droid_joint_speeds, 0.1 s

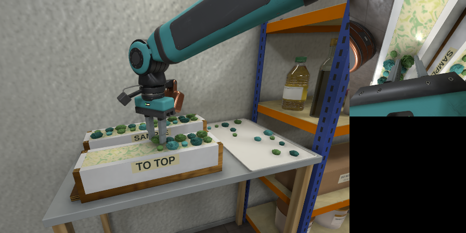R joints -39 16 92 0 72 89, 644 466 114, 0 0 -100, 77 64 0, 34. Camera 184 507 334, 92 -20 -33, -23 -97 -5

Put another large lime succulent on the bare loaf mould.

[0.00, 0.01, 0.03, 0.00, -0.03, 0.00, 0.71]
